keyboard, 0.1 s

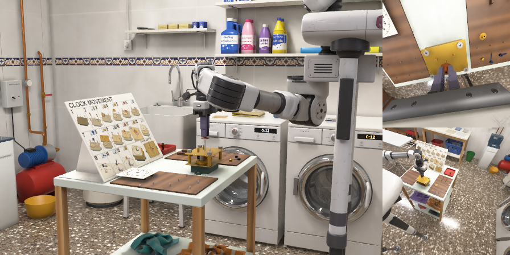R 49 270 1562, 1 100 0, 41 0 91, 11. Base. Camera 403, 0 16 99, 100 0 0

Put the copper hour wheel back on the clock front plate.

> f2 x11
